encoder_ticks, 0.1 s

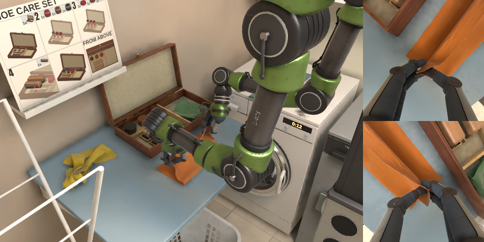R joints -5 2 87 31 -104 34, 486 -108 945, 31 18 -93, 82 -54 17, 0, tips 0 -2 144, 12 3 148, -12 5 146. L joints -4 0 90 31 -104 37, 475 118 945, 30 -15 -94, -80 -58 -17, 0, tips 0 6 145, 12 -3 148, -12 0 146. Torso joints 839. Base. Camera -179 808 1815, 53 -61 -59, -75 -66 -1
1990,2072,3042,2406,868,2431,0,0,-2,144,12,3,148,-12,5,146,1997,2053,3067,2403,865,2463,0,0,6,145,12,-3,148,-12,0,146,839,0,0,2048

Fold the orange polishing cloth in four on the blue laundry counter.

1993,2130,2948,2429,880,2495,0,0,26,125,12,-24,131,-12,-18,133,2002,2109,2979,2428,871,2536,0,0,-24,125,12,23,132,-12,23,132,839,0,0,2048
